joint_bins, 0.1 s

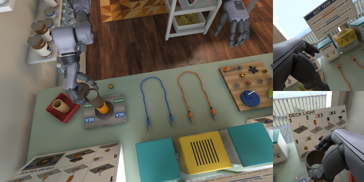R joints -4 17 110 10 -56 60, 521 -332 230, 39 46 -80, 76 -65 0, 51, tips 14 13 124, 23 79 125, 5 79 125, -12 43 56, -28 40 50. L joints -25 4 137 5 -52 5, 395 265 267, 38 -9 -92, -92 -2 -38, 96, tips 15 12 123, 26 -105 124, 5 -106 125, -16 -106 122, -40 -102 103. Torso joints 761. Base. Camera 779 -176 740, -42 5 -91, 19 98 -4

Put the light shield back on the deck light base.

128 126 119 127 137 125 97 128 128 128 128 128 128 128 128 128 128 128 128 128 128 128 128 128 128 128 128 128 255 128 128 128 128 128 128 128 128 128 128 128 128 128 128 128 128 128 128 128
